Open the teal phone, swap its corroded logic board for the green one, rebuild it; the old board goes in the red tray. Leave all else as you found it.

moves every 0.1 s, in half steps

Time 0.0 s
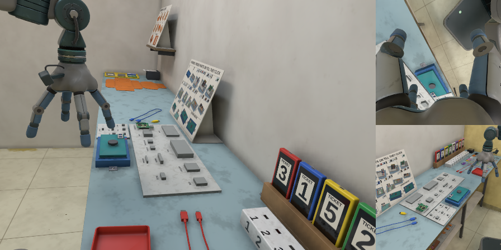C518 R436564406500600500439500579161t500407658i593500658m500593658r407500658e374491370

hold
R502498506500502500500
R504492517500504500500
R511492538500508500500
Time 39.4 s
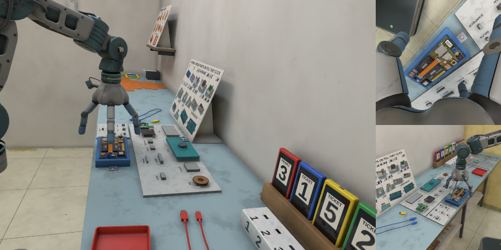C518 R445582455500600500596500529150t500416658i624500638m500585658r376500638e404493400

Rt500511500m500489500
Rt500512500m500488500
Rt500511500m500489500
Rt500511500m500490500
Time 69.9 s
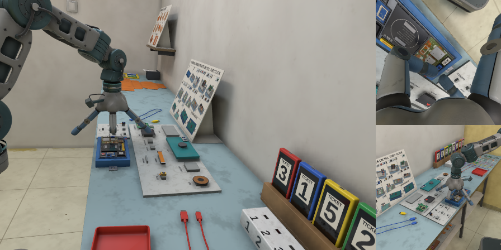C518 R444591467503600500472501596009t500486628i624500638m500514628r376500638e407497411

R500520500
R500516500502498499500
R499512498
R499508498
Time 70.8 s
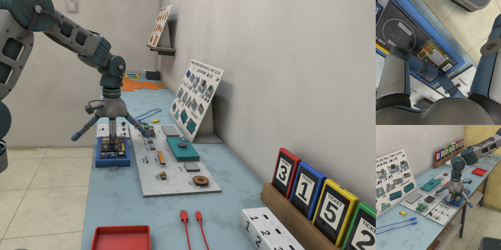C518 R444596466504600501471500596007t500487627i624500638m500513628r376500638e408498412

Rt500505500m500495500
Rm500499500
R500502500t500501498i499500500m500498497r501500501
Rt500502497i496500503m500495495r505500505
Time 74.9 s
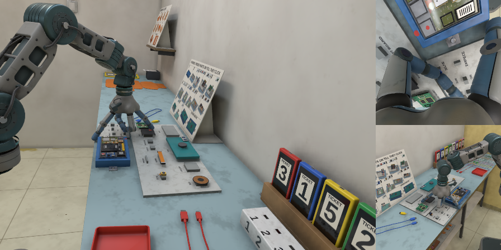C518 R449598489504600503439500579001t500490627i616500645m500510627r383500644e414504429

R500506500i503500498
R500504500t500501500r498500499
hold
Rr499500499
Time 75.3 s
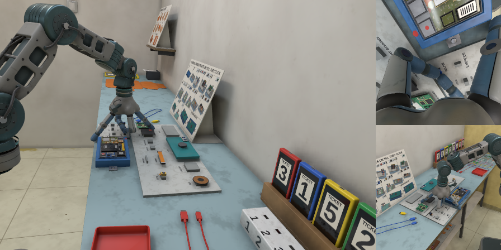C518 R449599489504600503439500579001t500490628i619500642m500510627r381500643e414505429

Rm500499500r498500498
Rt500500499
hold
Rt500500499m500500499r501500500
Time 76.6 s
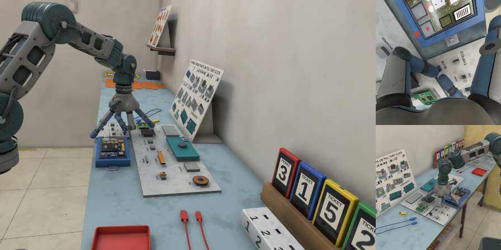C518 R449595488504600503440500580005t500488628i619500642m500512627r380500642e413504428

R478454451498522501500i503500497r497500497
R466474424500534503500i504500496
R460490414500538503500r497500497
R463498419498536501500i502500498
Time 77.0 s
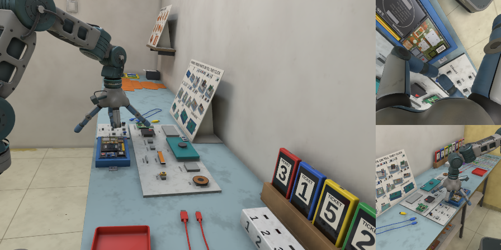C518 R442590472504600502461500592006t500487627i623500639m500512627r377500639e407497414

R473504442497526503500
R482506463498516504500
R492506484500508503500
R498504494
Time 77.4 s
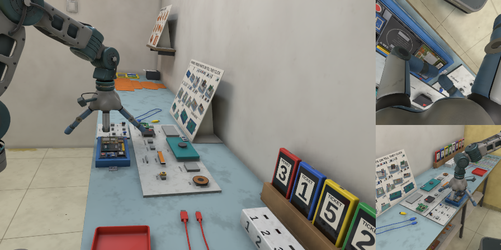C518 R438591465503600502471500596006t500487627i624500638m500512627r376500638e404495407

hold
R500500500
R500500500
R500510500
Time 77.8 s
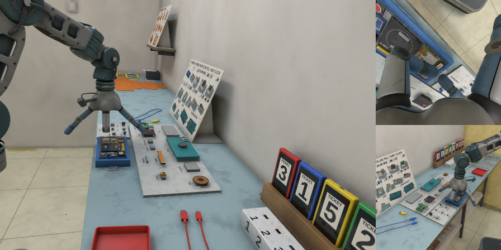C518 R438591465503600501471500596006t500487627i624500638m500512627r376500638e404495407

R500520500
R500522500
R500518500
R500514500
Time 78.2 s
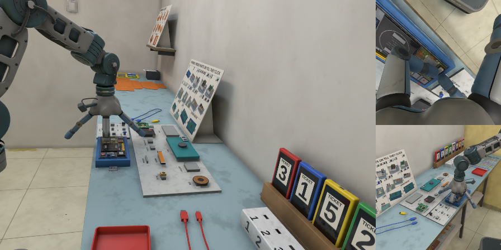C518 R438595465503600501471500596006t500487627i624500638m500512627r376500638e405496409

R500510500
R500506500
R500504500
hold
R500502500t500500501
Rt500504501m500495500
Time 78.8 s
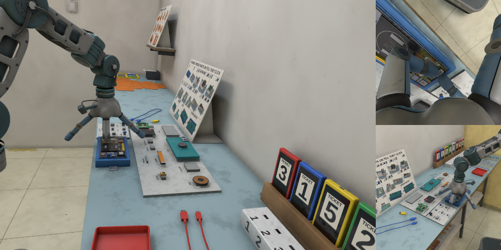C518 R439596465503600501471500596006t500487627i624500638m500512627r376500638e405496409

hold
Rt500504500m500495500
Rt500501500m500499499
Rt500501498i499500501m500497497r501500501
Rt500503497i497500503m500495495r504500504
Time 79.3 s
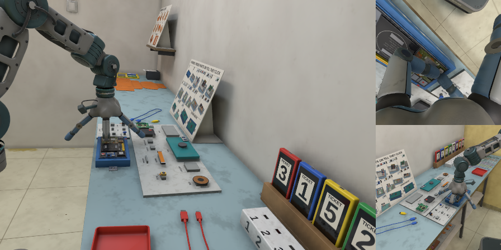C518 R438596465503600501471500596001t500490628i623500638m500510628r376500638e405496409

Rt500503497i494500505m500494494r507500506
Ri493500505r507500506
Ri493500505r507500506
R500500500i493500505r507500505
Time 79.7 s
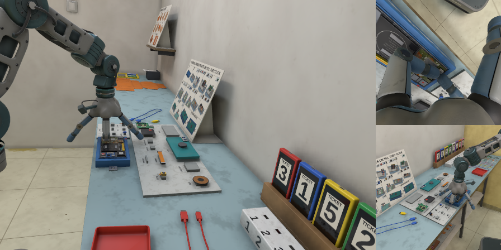C518 R438596465503600501471500596001t500490627i616500644m500510628r383500645e405496409

Ri493500505r507500505
hold
R500498500i493500504r507500504
Ri494500504r506500504
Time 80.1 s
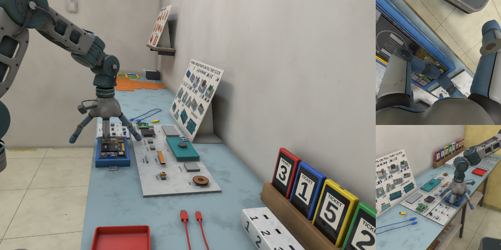C518 R438596465503600501471500596001t500490627i610500648m500510628r391500650e405496410

hold
R500496500i496500503r505500503
Ri495500503r502500501
Ri494500503m500493494
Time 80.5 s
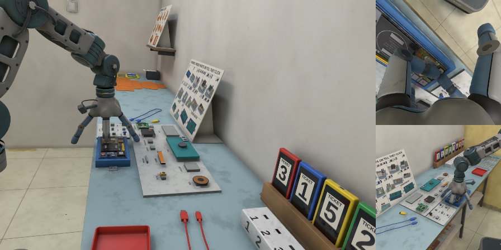C518 R438596465503600501471500596001t500490627i604500652m500510628r397500653e405496409

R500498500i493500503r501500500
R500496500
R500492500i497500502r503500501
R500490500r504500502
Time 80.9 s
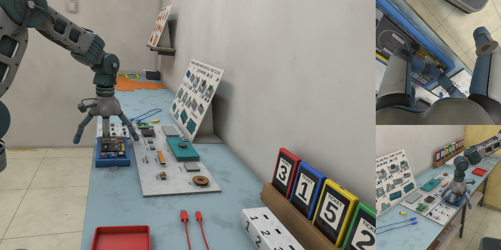C518 R438595465503600501471500596001t500490627i598500655m500510628r398500654e405496409

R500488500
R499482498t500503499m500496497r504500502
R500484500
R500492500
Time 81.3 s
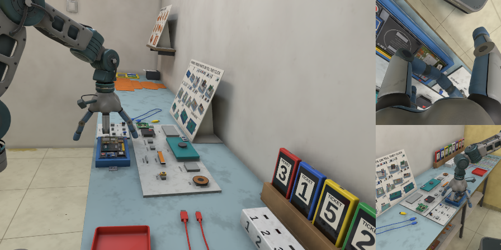C518 R438592465503600501471500596000t500492626i597500656m500507626r402500656e404495408

Rt500503498
Rm500495496
hold
R502498499t500502498i502500499m500496496r497500499
R502494499t500499500i513500493m500500499r487500493
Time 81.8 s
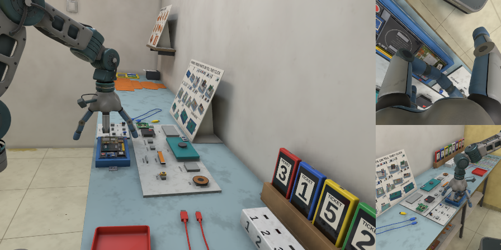C518 R438591465503600501471500596000t500493626i597500656m500507626r402500656e404495408

R500494500t500496501i521500487m500504501r481500488
Rt500495501i518500489m500505501r482500488
Ri514500490r486500490
Ri510500492r489500492
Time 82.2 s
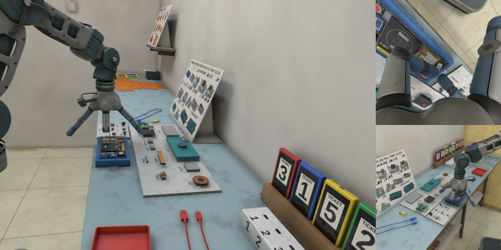C518 R438591465503600501471500596005t500488627i619500643m500511627r381500643e404495407

Rr493500494
R501504502499480498500m500501500
R501514502499444498500
R501520502500438500500
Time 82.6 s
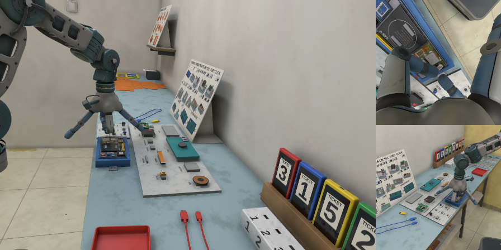C518 R439593465503600502448500585006t500487627i624500639m500512627r376500638e404495408

R500520500500466500500
R500514500
R498510501
R500508500
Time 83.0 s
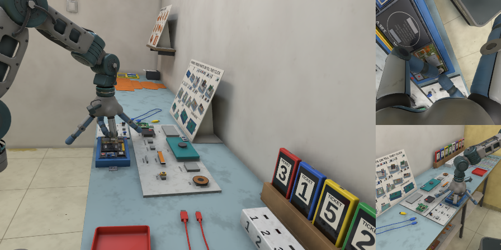C518 R439595465503600502441500581006t500487627i624500639m500513627r376500638e405496409

R500506500
R500504500t500505500m500495500
hold
Rt500505500m500495500
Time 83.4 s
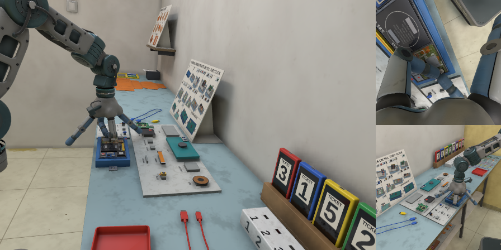C518 R439596465503600502441500581001t500490628i624500639m500510628r376500638e405496409

Rt500500499m500499499
Rt500501498i499500501m500498497r502500501
Ri497500502r503500502
Ri497500503r504500503
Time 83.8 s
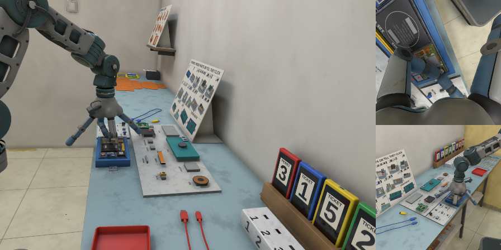C518 R439596465503600502441500581001t500490627i622500640m500510627r378500640e405496409

Rt500501499i497500503m500499499r504500504
Ri495500504r502500502
Ri497500502r504500503
Ri499500501r502500502
Ri498500501r501500501
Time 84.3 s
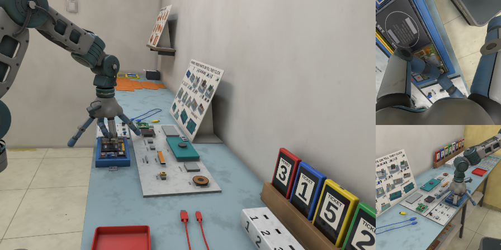C518 R439596465503600502441500581001t500490627i618500644m500510627r382500643e405496409

R500498500r502500501
Rr500500499
R500496500
R500496500r501500500
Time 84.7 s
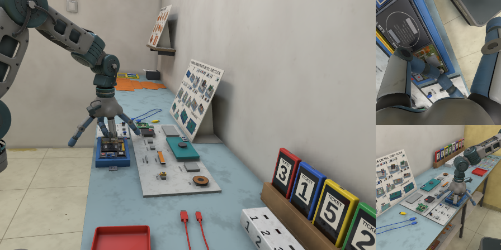C518 R439596465503600502441500581001t500490627i616500645m500510627r383500643e405496409

R500494500
R500492500r500500501
R500486500
R500480500
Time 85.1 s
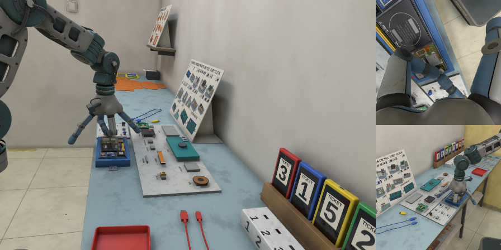C518 R439593465503600502441500581001t500490627i616500645m500510627r383500644e405495409

R500482500
Rr498500498
hold
hold
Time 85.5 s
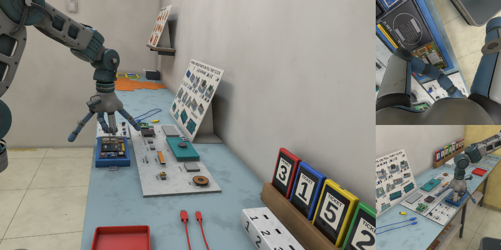C518 R439592465503600502441500581001t500490627i616500645m500510627r382500643e404495408

R501498510r502500501
R502494524i501500500
R502496546500498500500i502500499r501500501e509516529
R503500563502496499500
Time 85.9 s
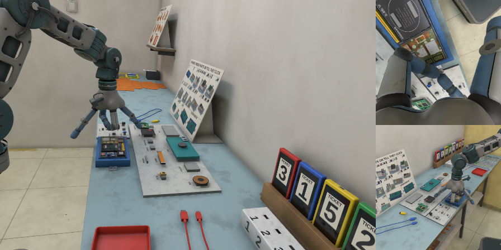C518 R439591472503600502440500580001t500490627i617500644m500510627r383500644e405496411

R502506574i502500499r498500499
R503512576502498499500
R504522551502498499500i501500499r499500499
R502528524i502500498r498500498
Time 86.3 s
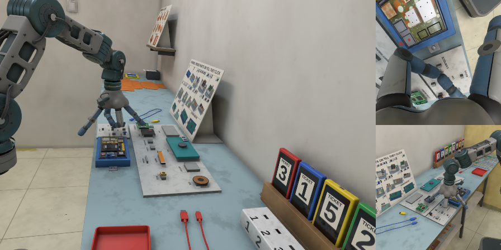C518 R439594485504600502439500579001t500490627i619500643m500510627r381500643e408501423

R501526507i503500498
R498520501r499500499
R499514498
R500510497
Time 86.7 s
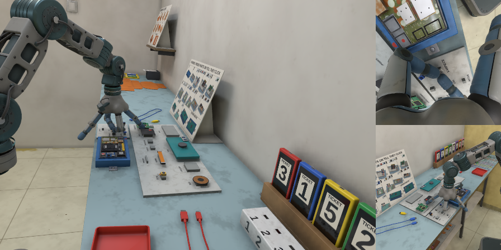C518 R439598485504600503439500579001t500490627i621500641m500510627r380500642e409502425

R500506500
R500504500
R500502500
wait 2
Rt500501500m500499500
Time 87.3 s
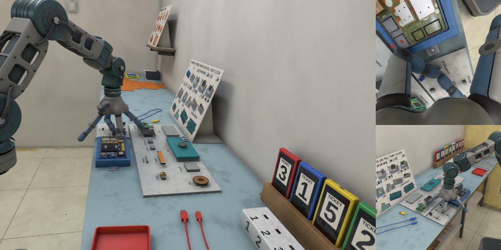C518 R439599486504600503439500579001t500490627i621500641m500510627r380500642e409502425

Rt500501500m500501500
Rt500498500m500502500
hold
Rt500497500r499500499
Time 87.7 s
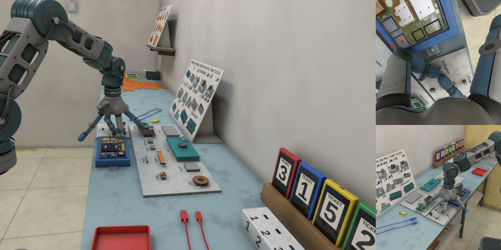C518 R439599485504600503439500579003t500490627i621500641m500511628r380500642e409502425

Ri502500498r498500498
R500498500r497500497
R500496500i502500498r497500497
R500482497
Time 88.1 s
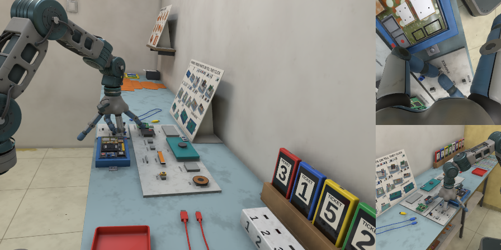C518 R439599485504600503439500579006t500487628i623500639m500512628r378500639e409502425

R501464494500502500500i501500499
R499456477500508500500t500493500i501500499m500507500
R497460453498520501500
R496474430498528501500
